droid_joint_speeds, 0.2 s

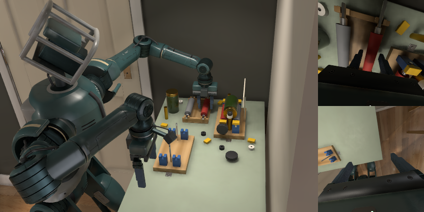R joints 133 51 -108 117 -60 93 -117, 363 -201 271, 0 -1 -100, 0 -100 1, 110. L joints 103 75 -120 85 95 -74 98, 434 501 40, -1 0 -100, 100 0 -1, 46. Torso joints 383. Base. Camera 635 -919 957, -25 81 -53, 97 23 -9

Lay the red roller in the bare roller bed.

[0.00, 0.00, 0.00, 0.00, 0.00, 0.00, 0.00, 0.00, -0.07, 0.00, -0.01, 0.02, -0.05, 0.10, 0.04, 0.95, 0.000, 0.000, 0.000, 0.00]
